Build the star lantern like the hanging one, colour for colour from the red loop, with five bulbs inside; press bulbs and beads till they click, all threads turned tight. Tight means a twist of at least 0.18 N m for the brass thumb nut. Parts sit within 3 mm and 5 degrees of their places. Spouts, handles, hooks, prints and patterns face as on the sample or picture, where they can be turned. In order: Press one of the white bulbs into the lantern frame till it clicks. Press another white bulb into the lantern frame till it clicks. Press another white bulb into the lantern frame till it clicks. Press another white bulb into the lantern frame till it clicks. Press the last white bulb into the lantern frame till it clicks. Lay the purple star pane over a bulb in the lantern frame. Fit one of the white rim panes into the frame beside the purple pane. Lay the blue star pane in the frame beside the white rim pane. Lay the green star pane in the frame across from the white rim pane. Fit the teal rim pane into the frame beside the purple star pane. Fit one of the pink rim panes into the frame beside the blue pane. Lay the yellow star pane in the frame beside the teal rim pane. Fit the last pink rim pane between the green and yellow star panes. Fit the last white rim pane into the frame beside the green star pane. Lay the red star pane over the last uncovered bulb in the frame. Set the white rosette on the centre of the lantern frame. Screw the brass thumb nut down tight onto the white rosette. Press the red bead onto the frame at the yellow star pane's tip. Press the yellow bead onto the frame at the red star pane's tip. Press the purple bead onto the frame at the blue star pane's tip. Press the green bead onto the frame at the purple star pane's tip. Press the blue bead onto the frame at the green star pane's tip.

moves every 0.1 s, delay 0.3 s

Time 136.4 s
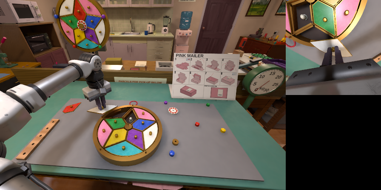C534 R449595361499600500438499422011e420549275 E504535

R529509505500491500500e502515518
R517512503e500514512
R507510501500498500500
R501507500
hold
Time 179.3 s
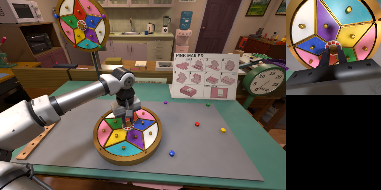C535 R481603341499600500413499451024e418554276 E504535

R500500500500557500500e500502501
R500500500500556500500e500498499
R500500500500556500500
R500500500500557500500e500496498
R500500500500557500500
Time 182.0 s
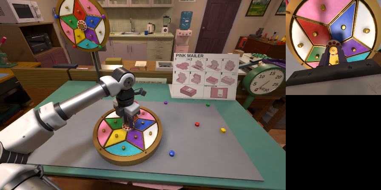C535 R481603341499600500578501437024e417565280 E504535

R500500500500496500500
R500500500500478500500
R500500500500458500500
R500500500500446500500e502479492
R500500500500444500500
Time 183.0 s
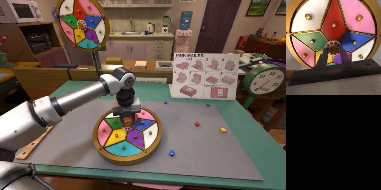C535 R481603341499600500598501519035e418555276 E504535

R500500500500443500500e499500499
R500500500501444500500e499501499
R500500500501444500500e500497498
R500500500500444500500e500500500
R500499500500443500500e500499499
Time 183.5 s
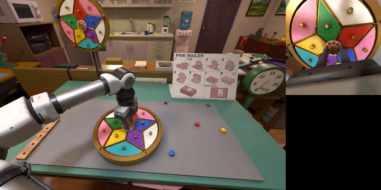C535 R481603341499600500529500596035e419549275 E504535

R500500500500443499500e499504500
R500500500500443500500e499500499
R500500500500444500500e499504502
R500500500500444500500
R500500500500444500500e499501499
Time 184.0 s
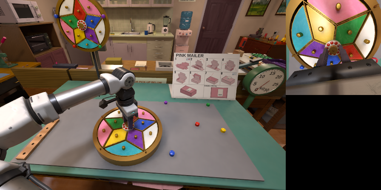C535 R481603341499600500437500577035e419549274 E504535

R500500500500447500500e500498499
R500500500500465500500
R500500500
hold
R500500500500500500496
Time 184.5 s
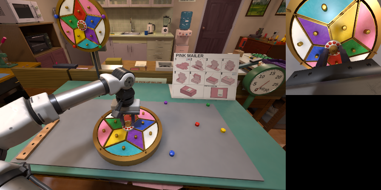C535 R481603341499600500400499495035e419550274 E504535

hold
R500500500
R500500500500500500496
hold
R500500500500500500496
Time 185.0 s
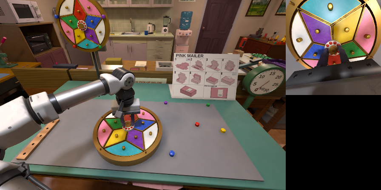C534 R480603341499600500401499489031e419548274 E504535

hold
R500500500500500500496
hold
R500500500500500500496
R500500500500504500500
R500500500500522500500
R500500500500542500500
R500500500500554500500
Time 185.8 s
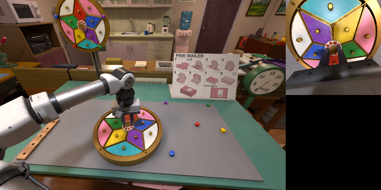C535 R481603341499600500401499489024e419548274 E504535

R500500500500556500500
R500500500500556500500
R500500500500556500500
R500500500500557500500e499505501
R500500500500557500500
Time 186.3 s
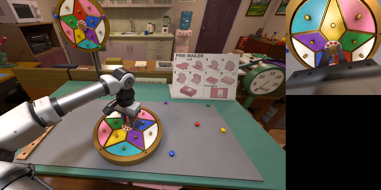C535 R480603341499600500416499554024e418556277 E504535

R500500500500556500500e501494498
R500500500500556500500
R500500500500556500500e500496498
R500500500500557500500e500498499
R500500500500557500500
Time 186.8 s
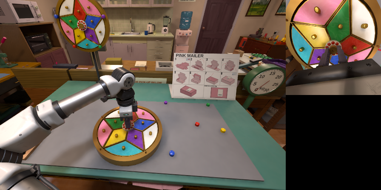C535 R481603341499600500497500600024e417560278 E504535

R500500500500557500500e500500500
R500500500500556500500e500500500
R500500500500556500500e501496499
R500500500500557500500e500499499
R500500500500557500500
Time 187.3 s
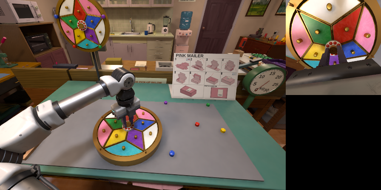C535 R481603341499600500582501558024e417561278 E504535

R500500500500556500500
R500500500500553500500
R500500500500535500500
hold
hold
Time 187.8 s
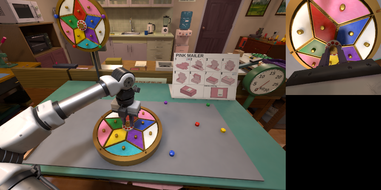C535 R481603341499600500593501464024e417563279 E504535

hold
R500500500500500500511
hold
hold
hold
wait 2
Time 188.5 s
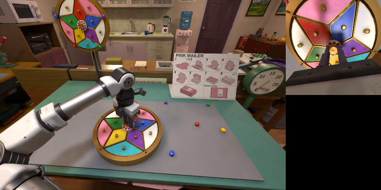C535 R481603341499600500578501438024e417566280 E504535

R500500500500488500500
R500500500500468500500e501486495
R500500500500451500500
R500500500500444500500
R500500500500443500500
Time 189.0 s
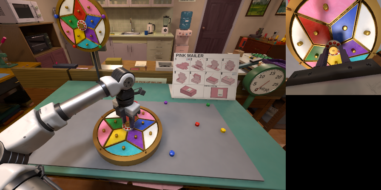C535 R481603341499600500581501442035e417566280 E504535

R500500500500444500500
R500499500500444500500
R500500499500443500500e505475491
R500500500500443500500e504482494
R500500500500444500500e501493497
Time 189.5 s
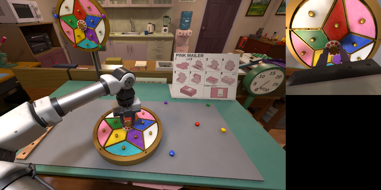C535 R481603341499600500596501529035e418555277 E504535

R500500501500444499500e499502500
R500500500501444500500e499503500
R500500500501443500500e499502500
R500500500500443500500e499502500
R500499500500443500500e501496499
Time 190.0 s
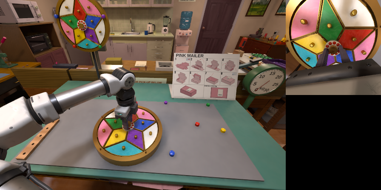C535 R481603341499600500529500596035e419549274 E504535

R500500500500444500500e500501500
R500500500500444500500e500498499
R500500500500444499500e499504501
R500500500500443500500e500498499
R500500500500443500500e499504501
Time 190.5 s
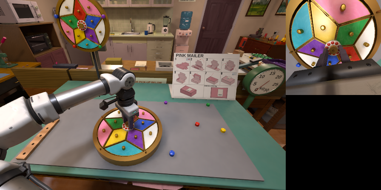C534 R480603341499600500430499571035e419549274 E504535

R500500500500444500500e501497499
R500500500500444500500e500501500
R500500500500443500500e501497499
R500500500500443500500e499504501
R500500500500444500500e500499500
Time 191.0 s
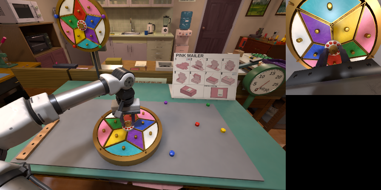C535 R481603341499600500402499481035e419550274 E504535

R500500500500444500500e501498500
R500500500500443501500e501498501
R500500500500443500500
R500500500500455500500e501497499
R500500500500476500500
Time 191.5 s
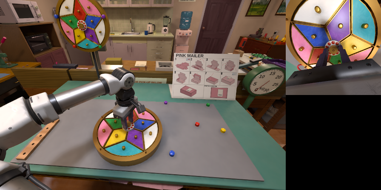C535 R480603341499600500461500408035e419549274 E504535

R500500500
hold
R500500500500501500496
R500500500
R500500500500500500500
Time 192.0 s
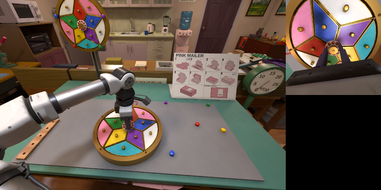C535 R481603341499600500511500401035e420548274 E504535

hold
R500500500500500500496
hold
R500500500500500500496
hold
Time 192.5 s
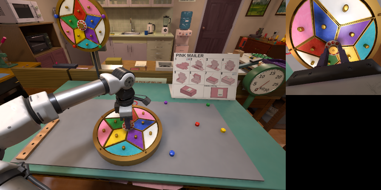C535 R480603341499600500511500401031e420548274 E504535

R500500500500500500496
hold
R500500500500511500496
R500500500500531500500
R500500500500548500500
R500500500500554500500e495523508
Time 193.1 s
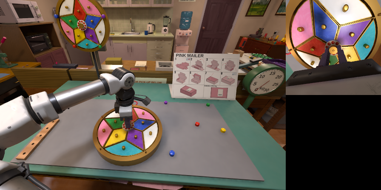C535 R480603341499600500510500401024e420548274 E504535

R500500500500554500500
R500500500500554500500
R500500500500554500500e499507503
R500500500500554500500e500502501
R500500500500554500500
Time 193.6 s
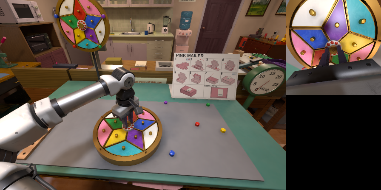C535 R480603341499600500434500425024e418557277 E504535

R500500500500555500500e500499499
R500500500500555500500
R500500500500555500500e500499500
R500500500500556500500e500500500
R500500500500556500496
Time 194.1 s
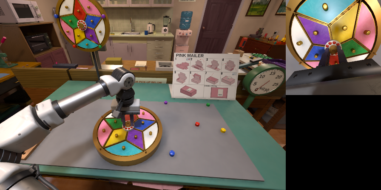C535 R481603341499600500400499500024e417560278 E504535

R500500499500555500496e500497498
R500500500500555500496
R500500500500555501500e500498500
R500500500500556500500e501498500
R500500500500555500500
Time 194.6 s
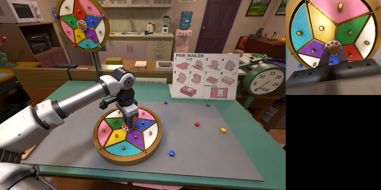C535 R481603341499600500449499586026e417560278 E504535

R500500500500555500500e500501500
R501500500500544500500e501495499
R500500500500524500500
R500500500500508500505
hold
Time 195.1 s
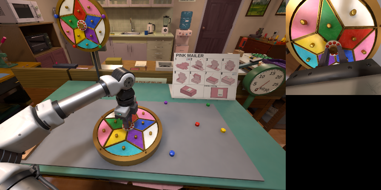C535 R481603341499600500539500592026e417560278 E504535

hold
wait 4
R500500500500519500500
R500500500500535500500e500504502
R500500500500530500500
R500500500500513500505
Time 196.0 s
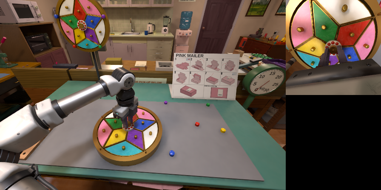C535 R481603341499600500550500586026e417559277 E504535

hold
hold
hold
hold
R500500500500520500500e500504502
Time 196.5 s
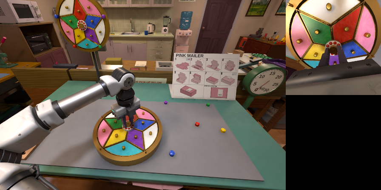C535 R480603341499600500576500565025e417560278 E504535

R500500500500536500500e501495499
R500500500500531500505
R500500500500514500505e501493498
hold
hold
hold
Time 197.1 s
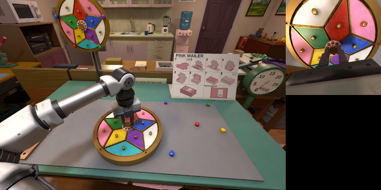C534 R481603341499600500593501537026e417559278 E504535

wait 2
R500500500500514500492
R500500500500529500500
R500500500500537500500e500502501
R500500500500534500500e501493497
R500500500500522500500
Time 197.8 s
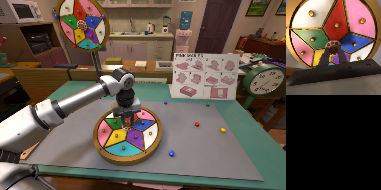C534 R480603341499600500597501523026e417559278 E504535

hold
R500500500500503500492
hold
hold
R500500500500501500511
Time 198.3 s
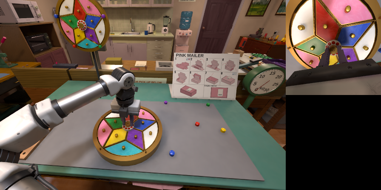C535 R481603341499600500599501485024e417559277 E504535

hold
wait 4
R500497500
R500491500
R508486501500499500500
R522484503500497500500
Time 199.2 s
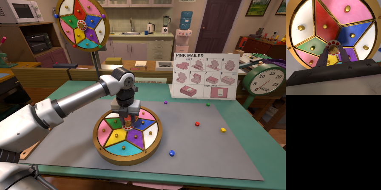C535 R481603341499600500599501484035e417559278 E504535

R537488505500495500496
R548494506500493500500
R554499507500491500500e528481536
R555500507500490500500
R556500507500491500500
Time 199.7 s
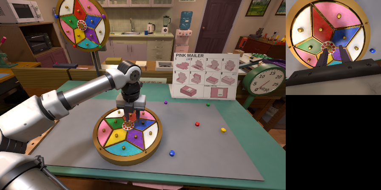C534 R488597342499600500599501488035e421554283 E504535

R556500507501491500500e535496540
R556500507501491500500e536504541
R555500507500491499500
R555501507500491499500
R555501507500491499500
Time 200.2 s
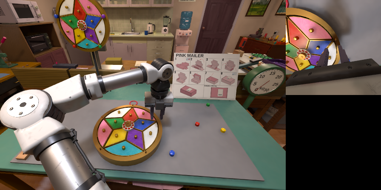C534 R516597346499600500600501504031e437547302 E504535

R556501507501491500500e547507531
R556501507500491500500e548512530
R554507507500491500500e547508524
R550512507501491499500
R540519505501492499500
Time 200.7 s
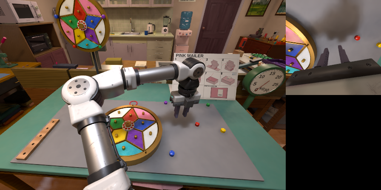C534 R541597349499600500598501518031e459547319 E504535

R526525503500494499500
R512525502500497500500
R504518501
R501510500
R500505500
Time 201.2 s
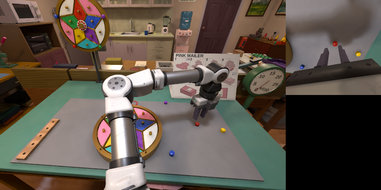C534 R565602352499600501594500533031e479551329 E504535

hold
hold
hold
hold
R499508499
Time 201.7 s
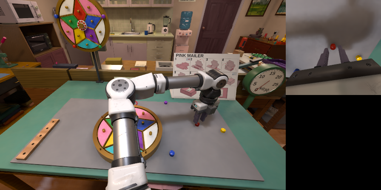C535 R567609352499600501594500534031e480554330 E504535

R499515499
R499517499
R500512500
R500507500
R500504500
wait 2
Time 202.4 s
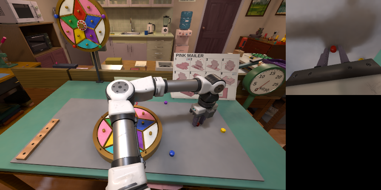C535 R567615352499600501594500534031e479556330 E504535

R500499500500500500469
hold
hold
hold
hold
hold
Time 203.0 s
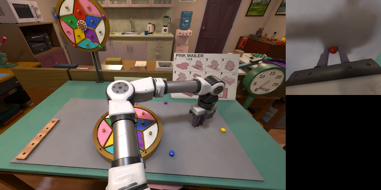C535 R567616352499600501594500534031e479557330 E504535

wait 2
R500493500
R499483500
R495467499
R488456496
R474455491
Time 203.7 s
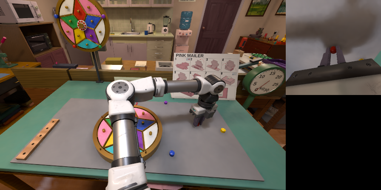C535 R567614352499600501594500534018e479556330 E504535

R461463486
R450477483
R445488481
R443496480
R442499480
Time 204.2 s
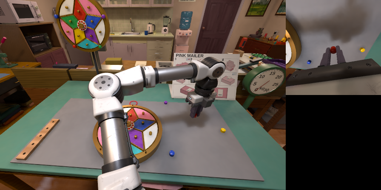C534 R558596349500600501594500534018e470548325 E504535

R442500479
R442501479
R443501480
R442501480e456512455
R442500480
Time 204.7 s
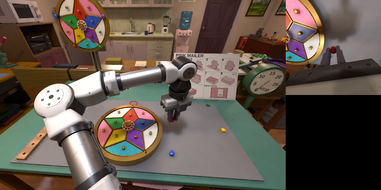C535 R527593338499600501594500534018e444548310 E504535

R442500479e462507443
R443500480e467502437
R443501480e472504436
R443500480e479501434
R443500480e484502434
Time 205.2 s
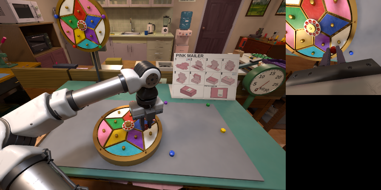C535 R501593328499600501594500534018e423555286 E504535

R444500480e491497433
R446501481e495501439
R454504484e501495447
R464506488e503496460
R479509493
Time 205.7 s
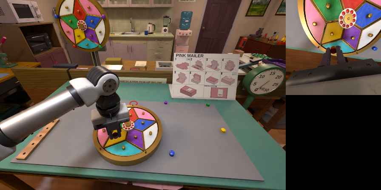C535 R469593317499600500594501534018e412555252 E504535

R492510497
R499508500
R500505500
R500502500
hold
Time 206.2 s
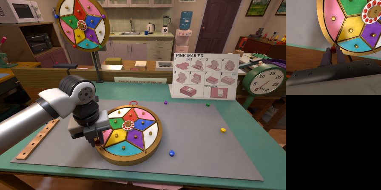C534 R456597313499600500594501534018e413555235 E504535

hold
R501507500
R501513499
R501516499
R500514499
R500513499
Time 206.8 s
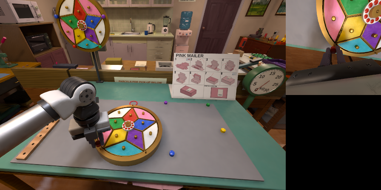C534 R456599313499600500594501534018e412556235 E504535

R500512500
R500512500
R500513500
R500516500
R500518500
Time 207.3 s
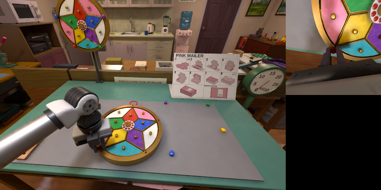C535 R457605312499600500594501534018e411560235 E504535

R500509500
R500500500
R500497500
hold
hold
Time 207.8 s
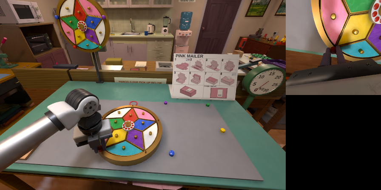C534 R456607313499600501594501535018e411561235 E504535

hold
hold
R500497500500500500513
hold
hold
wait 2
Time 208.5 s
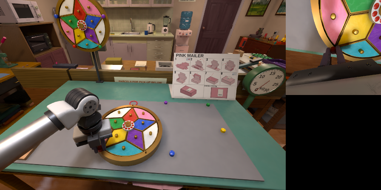C535 R457606312499600500594501534018e411561235 E504535

hold
R500496499
R500489500
R507482502e503486505
R521479505e504480516
R537482507e505477528
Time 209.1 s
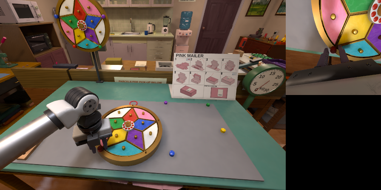C535 R457605312499600500594501534031e412560235 E504535

R550490510e507476540
R556498512e510475547
R558500512e510485555
R558500512e512494562
R559501513e515502567
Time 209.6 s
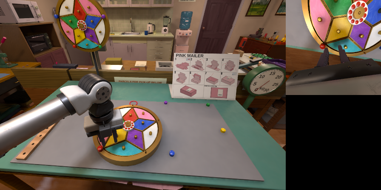C534 R467597315499600500594501534031e414551245 E504535

R559501513e521501567
R559500513e527503567
R558500512500500499500e533503564
R558501512e538500558
R558501512e542504556
